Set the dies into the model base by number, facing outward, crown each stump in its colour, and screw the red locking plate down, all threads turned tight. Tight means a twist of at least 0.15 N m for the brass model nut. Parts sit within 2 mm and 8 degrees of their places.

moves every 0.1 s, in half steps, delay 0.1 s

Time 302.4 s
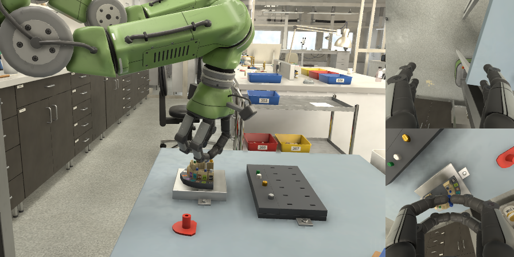C513 R506556425483598513441500420002t518491631i518509632m482507630r482494630e445502390 L514535527500600500509500400126t518574647i518426647m482426647r482574647e445487494

R500510500
hold
hold
hold
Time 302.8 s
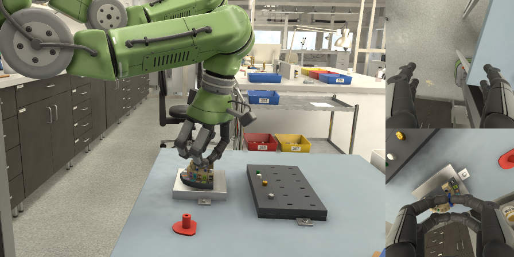C513 R506558425482597513441500420002t518491631i518509632m482507630r482494630e445502390 L514535527500600500509500400126t518574647i518426647m482426647r482574647e445487494

hold
hold
hold
hold
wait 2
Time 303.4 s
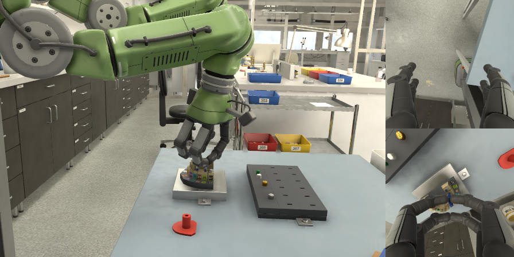C513 R506558425482597513441500420002t518491631i518509632m482507630r482494630e445502390 L514535527500600500509500400126t518574647i518426647m482426647r482574647e445487494

R496500499500498500500
R497502497499492502500
R499506498499484504500
R501506498499486502500
R499506498
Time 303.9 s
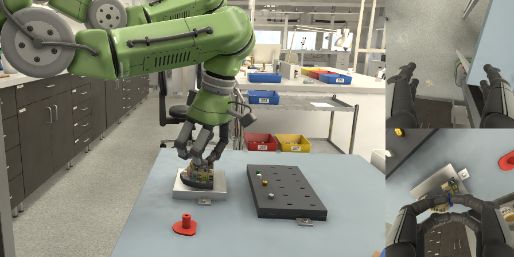C513 R506559425480597512445499416002t518491631i518509632m482507630r482494630e446502391 L514535527500600500509500400126t518574647i518426647m482426647r482574647e445487494

R497506497
R496506499
R498504499
hold
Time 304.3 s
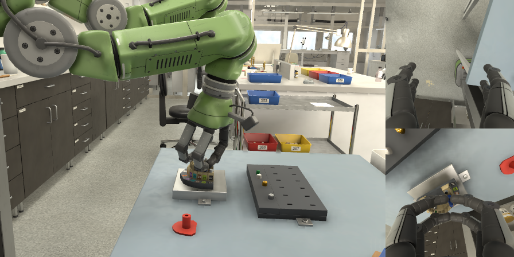C513 R506560425479597511447498415002t518491631i518509632m482507630r482494630e447502391 L514535527500600500509500400126t518574647i518426647m482426647r482574647e445487494

hold
Rt500503498i500494496r500503498
R498500499t500501499i500498498m500499499r500501499
Rt500499500i500501500m500501500r500499500
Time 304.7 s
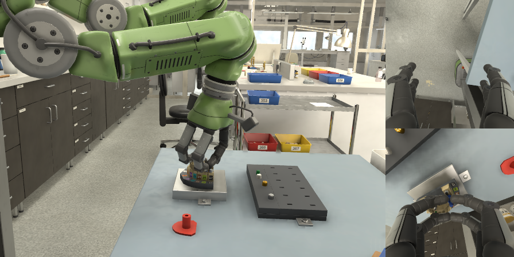C513 R506560425479597511447498415002t518491631i518509631m482507630r482494630e447502391 L514535527500600500509500400126t518574647i518426647m482426647r482574647e445487494

Rt500499500r500499500
Rt500498500i500503500m500502500r500498500
Rt500495500i500506500m500505500r500494500
Rm500506501r500493501
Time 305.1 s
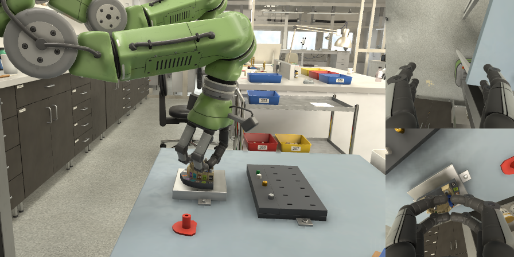C513 R506561425479597511447498415004t518490631i518510631m482508630r482493630e447502391 L514535527500600500509500400126t518574647i518426647m482426647r482574647e445487494

Rm500506501
hold
Rr500498500
R499498498
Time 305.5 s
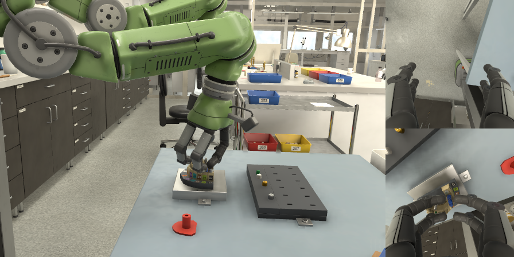C513 R506561425479597511447498415013t518485631i518515631m482515631r482486631e447502391 L514535527500600500509500400126t518574647i518426647m482426647r482574647e445487494

R499484498
R503468497
R525464486
R551474473502502501500
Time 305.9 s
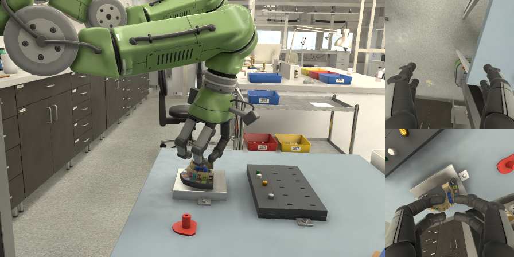C513 R507557424479597511447499415014t518485631i518515631m482515631r482485631e447501391 L514535527500600500509500400126t518574647i518426647m482426647r482574647e445487494

R573486462502504501500
R587496456501506498500
R590500453499506498500
R585504456499508498500
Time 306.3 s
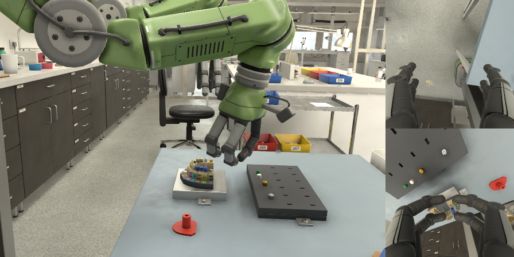C513 R523554417480597512445499417014t518485631i518515631m482515631r482485631e458498392 L514535527500600500509500400126t518574647i518426647m482426647r482574647e445487494

R566520465501506496500
R543538475501504496500
R520550487
R505548495499502498500
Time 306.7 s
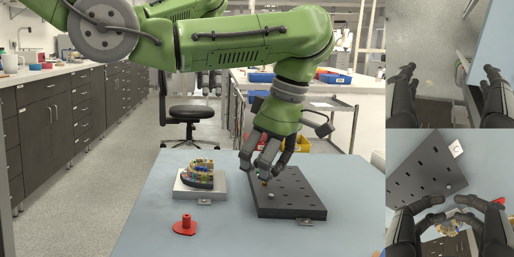C513 R535560410481597514442500419014t518485631i518515631m482515631r482485631e470496391 L514535527500600500509500400126t518574647i518426647m482426647r482574647e445487494

R498538499
R496526501
R498514501
hold
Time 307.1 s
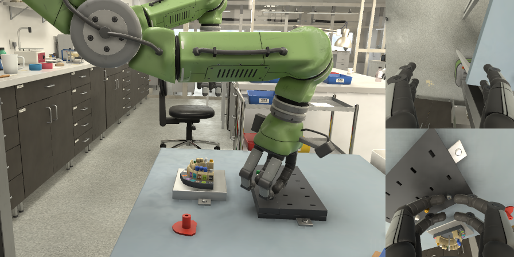C513 R536567410481597513441500419014t518485631i518515631m482515631r482485631e471498391 L514535527500600500509500400126t518574647i518426647m482426647r482574647e445487494

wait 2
Rt500506500i500494500m500495500r500505500
hold
Ri500494499m500495500r500505500
Rt500504499i500494499m500495500r500505500
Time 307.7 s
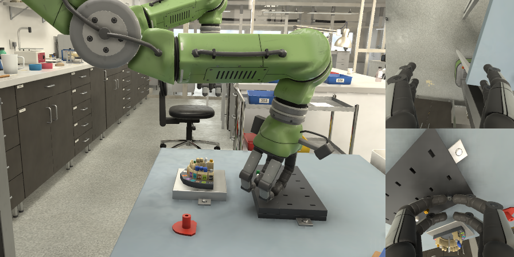C513 R536567410482597513441500419006t518489631i518511631m482512631r482488631e471498391 L514535527500600500509500400126t518574647i518426647m482426647r482574647e445487494

Rt500499499i500499499m500495500r500505500
Rm500495500r500505500
Rt500502498i500496497m500498498r500502498
Rt500504498i500494497m500496497r500504497
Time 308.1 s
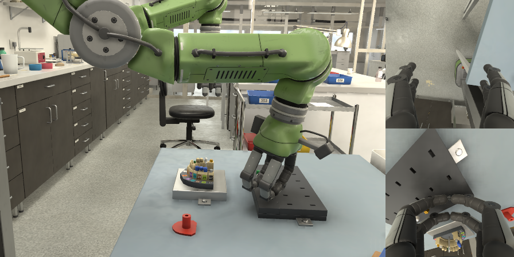C513 R536567410482597513441500419005t518489631i518510631m482507631r482493631e471498391 L514535527500600500509500400126t518574647i518426647m482426647r482574647e445487494

R499490498i500493497
R499474498
R494454500500498500500t500504498
R484436506500492500500
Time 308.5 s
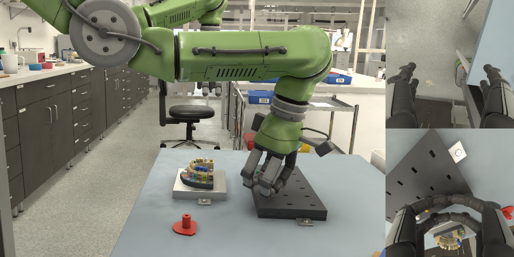C513 R536565410482597513441500419004t518490631i518510631m482506630r482494630e471498391 L514535527500600500509500400126t518574647i518426647m482426647r482574647e445487494

R460436518500484500500
R428460534500478500500
R406484546499474502500
R406498546499476502500
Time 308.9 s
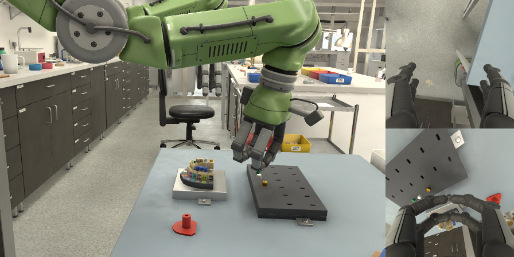C513 R528554413482598512449501414004t518490631i518510631m482506630r482494630e464497392 L514535527500600500509500400126t518574647i518426647m482426647r482574647e445487494

R418502541501480502500
R432508533501484502500
R452514522501490502500
R474522511
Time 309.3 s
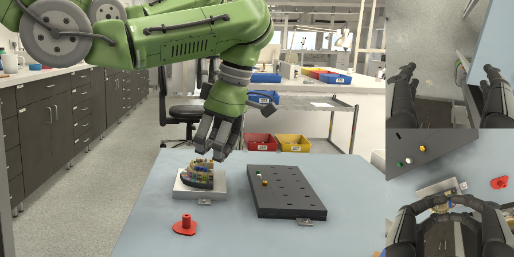C513 R512554422480598509462500407004t518490631i518510631m482506630r482494630e451499392 L514535527500600500509500400126t518574647i518426647m482426647r482574647e445487494

R491520504
R498512499
hold
hold
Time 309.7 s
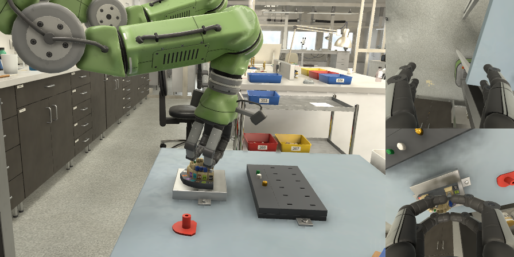C513 R509558424479597508464500407004t518490631i518510631m482506630r482494630e449500392 L514535527500600500509500400126t518574647i518426647m482426647r482574647e445487494

hold
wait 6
R496502499500498500500
R496504499
R496506499
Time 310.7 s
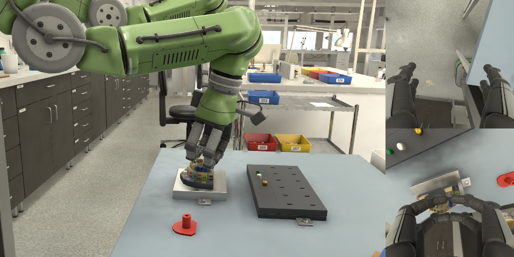C513 R508558424479597508464500407004t518490631i518510631m482506630r482494630e449500392 L514535527500600500509500400126t518574647i518426647m482426647r482574647e445487494

R498506499
R499506498
R499504498
R498504499
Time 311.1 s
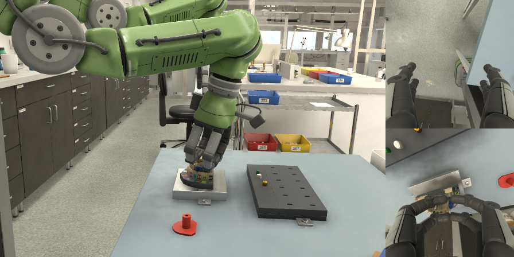C513 R508560424479597508465500406004t518490631i518509631m482506630r482494630e449501392 L514535527500600500509500400126t518574647i518426647m482426647r482574647e445487494

R498502499
hold
hold
Rt500503498i500495497m500498498r500502498
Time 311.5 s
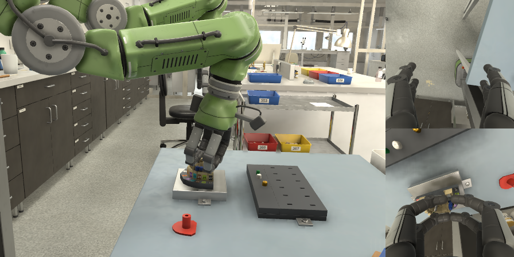C513 R508560424479597508465500406004t518490631i518509631m482506630r482494630e449501392 L514535527500600500509500400126t518574647i518426647m482426647r482574647e445487494

Rt500501499i500499499m500499499r500501499
Rt500499500i500501500m500501500r500499500
Rt500498500i500502500m500502500r500498500
Rt500497500i500503500m500502500r500498500
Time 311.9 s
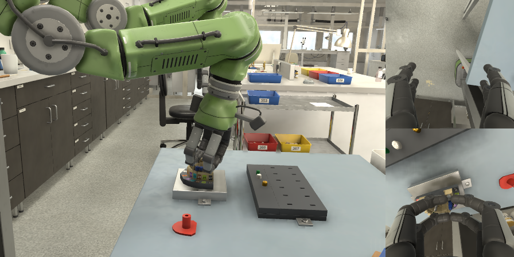C513 R508561424479597508465500406004t518489631i518510631m482507630r482493630e449501392 L514535527500600500509500400126t518574647i518426647m482426647r482574647e445487494

Rt500495500i500505500m500507501r500493501
Rt500497500
hold
Rr500497500
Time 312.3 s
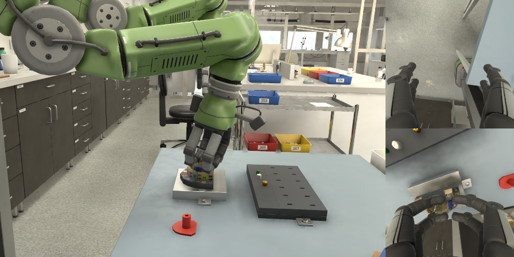C513 R508560424479597508465500406013t518485631i518514631m482512631r482488630e449501392 L514535527500600500509500400126t518574647i518426647m482426647r482574647e445487494

hold
R498496499
R500478500i500500499
R505464504500498500500
R521466512499488498500
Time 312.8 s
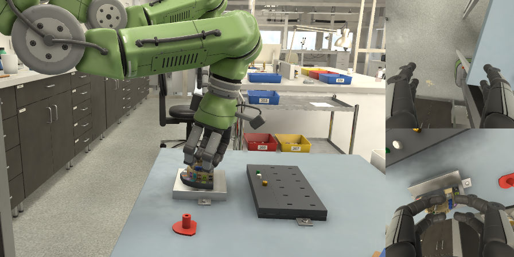C513 R508559424478597508465500407014t518485631i518515631m482514631r482485630e449501392 L514535527500600500509500400126t518574647i518426647m482426647r482574647e445487494

R534480520499476496500
R543490525499468496500
R545496523502464494500
R543498523502462494500
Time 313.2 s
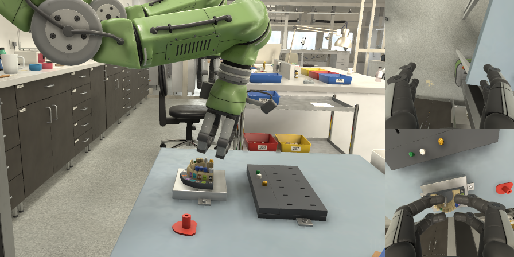C513 R515554427480598505478500402014t518485631i518515630m482514631r482485630e456497395 L514535527500600500509500400126t518574647i518426647m482426647r482574647e445487494

R542500522502462494500
R543498523500462494500
R543500523500462494500
R544502521500462492500
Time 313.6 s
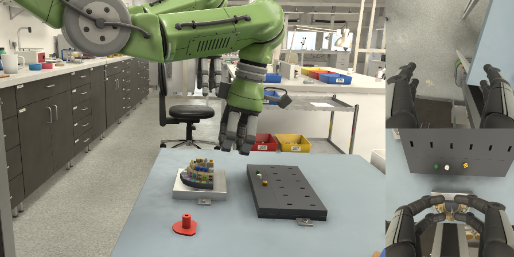C513 R524554432482598500505501400014t518485631i518515630m482514631r482485630e465494400 L514535527500600500509500400126t518574647i518426647m482426647r482574647e445487494

R540508520502464492500
R533522516502464494500
R523538508502466494500
R512548503501478496500
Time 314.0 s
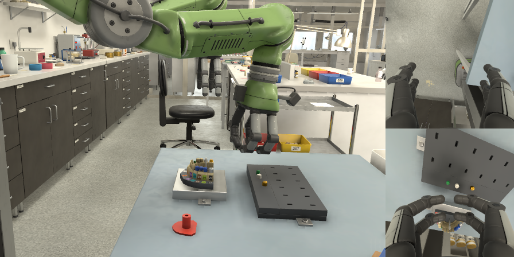C513 R533557436486599496531500405014t518485631i518515630m482514631r482485630e472491405 L514535527500600500509500400126t518574647i518426647m482426647r482574647e445487494

R502548499
R499538498501498498500
R497526497
hold
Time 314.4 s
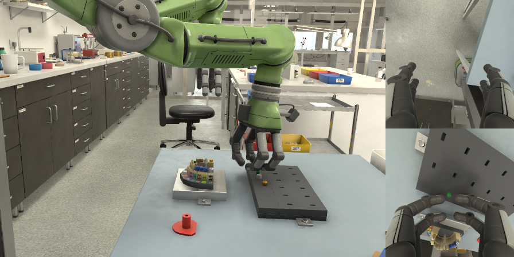C513 R535566437488599495541500409014t518485631i518515630m482514631r482485630e473493406 L514535527500600500509500400126t518574647i518426647m482426647r482574647e445487494

hold
R498498499
hold
Rt500504499i500497500m500496499r500503500
Rt500506499i500495500m500494499r500505500
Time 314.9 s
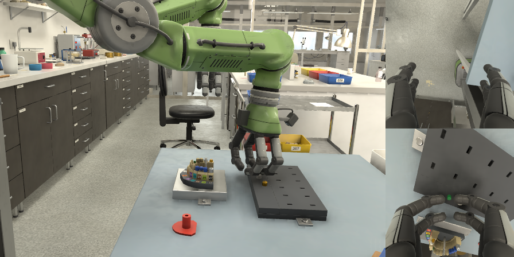C513 R535568437489599495541500409014t518485631i518515630m482514631r482485630e473494406 L514535527500600500509500400126t518574647i518426647m482426647r482574647e445487494

R499498498
Rt500504500i500495500m500495500r500505500
Rt500503500i500495500m500496500r500505500
Rt500503500i500495500m500496500r500505500
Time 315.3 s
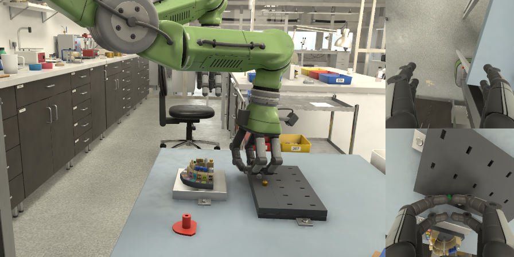C513 R535568437489599495541500409003t518491630i518510630m482509630r482490630e473494406 L514535527500600500509500400126t518574647i518426647m482426647r482574647e445487494

Rt500499500i500499500m500499500r500502500
Rt500501498i500496497m500498498r500502498
R498498499t500503497i500495496m500496497r500504497
R498482499
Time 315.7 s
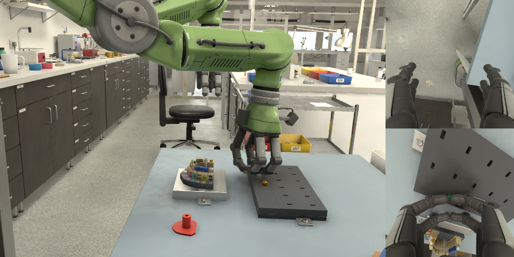C513 R535568437489599495541500409002t518490631i518509631m482507630r482493631e473494406 L514535527500600500509500400126t518574647i518426647m482426647r482574647e445487494

R498464499t500504498i500495497m500495498r500504498
R492446498
R480438496500502500500
R448450494500504500500
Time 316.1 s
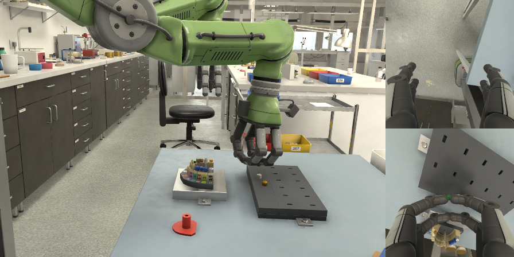C513 R534562437489599495541500409002t518491630i518509631m482506630r482493630e472493405 L514535527500600500509500400126t518574647i518426647m482426647r482574647e445487494

R416470489500504500500
R398488488499504502500
R398496488499504502500
R405500490499504502500
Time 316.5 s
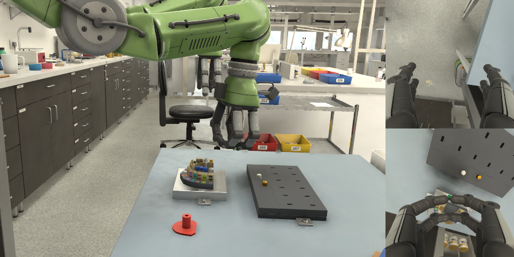C513 R520554435490599496539500408002t518491630i518509631m482505630r482493630e459495400 L514535527500600500509500400126t518574647i518426647m482426647r482574647e445487494

R420502490499504502500
R438508493
R452516495
R472520496
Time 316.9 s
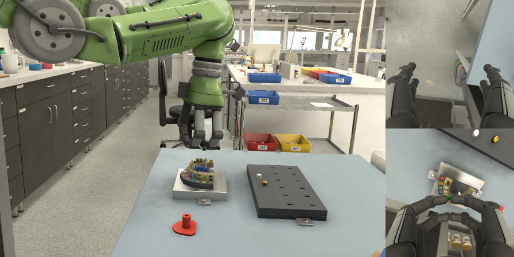C513 R504555434489599496536500407002t518491630i518509631m482505630r482493630e446498394 L514535527500600500509500400126t518574647i518426647m482426647r482574647e445487494

R488520497
R498512499499500502500
R498504499
hold
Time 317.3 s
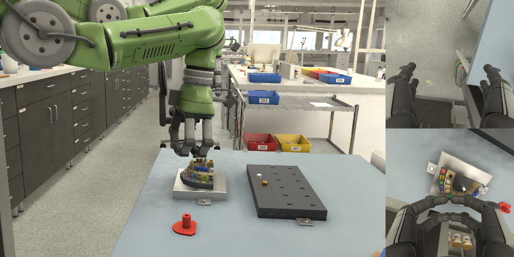C513 R500558433488599496536500407002t518491630i518509631m482505630r482493630e444499393 L514535527500600500509500400126t518574647i518426647m482426647r482574647e445487494

hold
hold
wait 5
R499502498
R501504498501498498500
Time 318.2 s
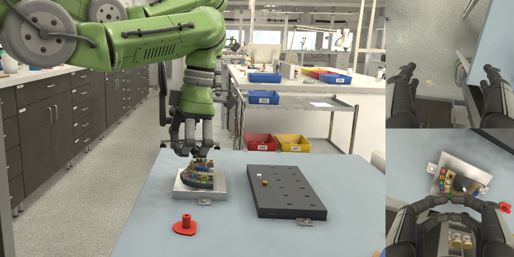C513 R500558433488599495536500407002t518491630i518509631m482505630r482493630e444499393 L514535527500600500509500400126t518574647i518426647m482426647r482574647e445487494

R501506498
R498506499
hold
R498504499
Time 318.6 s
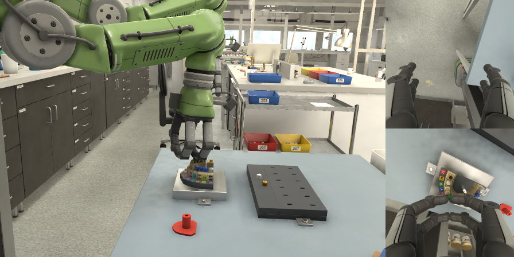C513 R500560433489599495537500407002t518491630i518509631m482505630r482493630e444499393 L514535527500600500509500400126t518574647i518426647m482426647r482574647e445487494

hold
R499502498
hold
hold
R498500499
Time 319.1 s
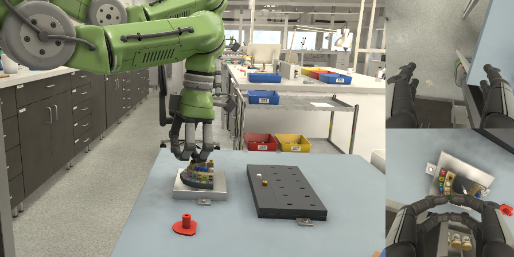C513 R501560433489599495537500407002t518491630i518509631m482505630r482493630e444500393 L514535527500600500509500400126t518574647i518426647m482426647r482574647e445487494

hold
hold
hold
Rt500502499i500497499m500498499r500502499
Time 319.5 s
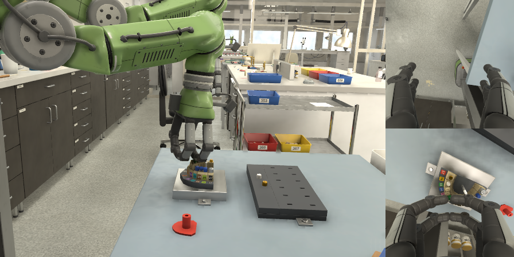C513 R501561433489599496537500407002t518491630i518509631m482505630r482493630e444500393 L514535527500600500509500400126t518574647i518426647m482426647r482574647e445487494

Rt500499500i500499500m500499500r500501500
Ri500501500m500501500r500499500
Rt500498500i500502500m500502500r500498500
Rt500497500i500503499m500503499r500497499
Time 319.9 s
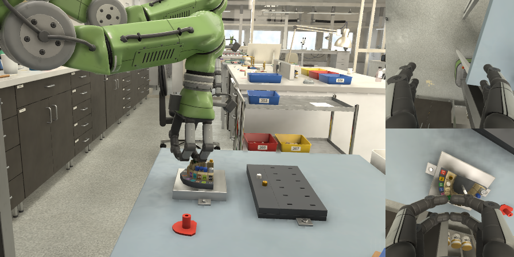C513 R501561433489599496537500407003t518490630i518509631m482506630r482492630e444500393 L514535527500600500509500400126t518574647i518426647m482426647r482574647e445487494

Rt500496501i500504500m500503500r500497500
Rt500494501i500505500m500507500r500494500
Rt500494501m500506501
Ri500502500
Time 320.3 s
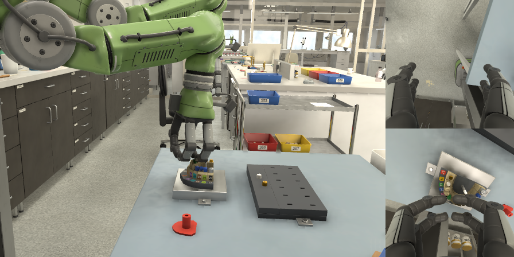C513 R501561433489599496537500407012t518485631i518514631m482511630r482488630e444500393 L514535527500600500509500400126t518574647i518426647m482426647r482574647e445487494

Rt500500499
R501490498t500502500m500501500
R503472497
R519464491499498502500
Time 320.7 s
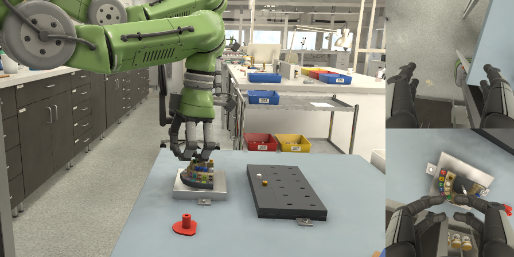C513 R501559433489599496537500407015t518484630i518515631m482514630r482485630e444500393 L514535527500600500509500400126t518574647i518426647m482426647r482574647e445487494

R549472481499494504500
R577484470496492505500
R595492465496490505500
R602498462496488507500
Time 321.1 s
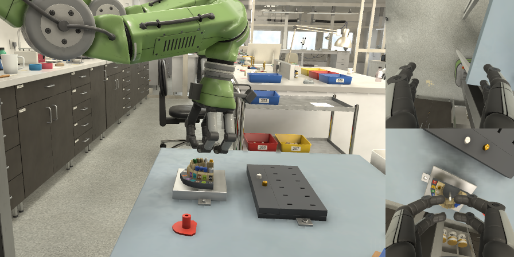C513 R512554429486599494541500409014t518485631i518515631m482514630r482485630e451496396 L514535527500600500509500400126t518574647i518426647m482426647r482574647e445487494

R602498462496488507500
R588508467496490505500
R567528475497492503500
R540546484498492501500
